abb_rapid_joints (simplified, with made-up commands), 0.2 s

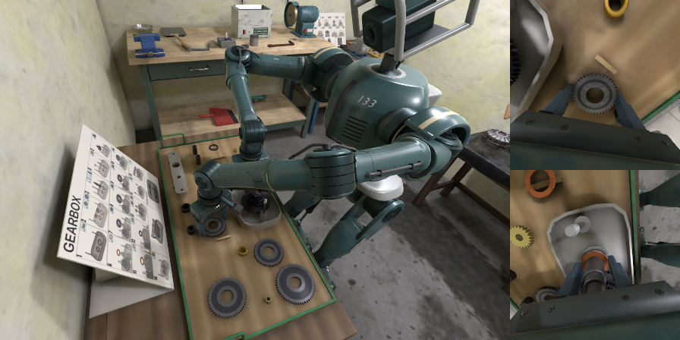R joints 96 22 -109 107 -90 72 -5, 391 -44 63, 0 1 -100, -100 1 0, 47. L joints 98 7 -127 67 -66 61 -13, 539 53 26, 0 0 -100, 90 43 0, 74. Torso joints 363. Base. Camera 622 505 676, -31 -67 -68, -93 36 7
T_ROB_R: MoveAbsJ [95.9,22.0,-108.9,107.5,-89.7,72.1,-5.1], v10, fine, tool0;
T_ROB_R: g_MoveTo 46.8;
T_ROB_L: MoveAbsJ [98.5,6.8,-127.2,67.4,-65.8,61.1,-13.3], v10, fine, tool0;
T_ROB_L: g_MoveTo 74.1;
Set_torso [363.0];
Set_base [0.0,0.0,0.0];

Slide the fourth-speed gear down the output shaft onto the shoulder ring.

T_ROB_R: g_MoveTo 61.8;
T_ROB_L: g_MoveTo 64.1;
Set_base [-0.1,0.1,0.0];
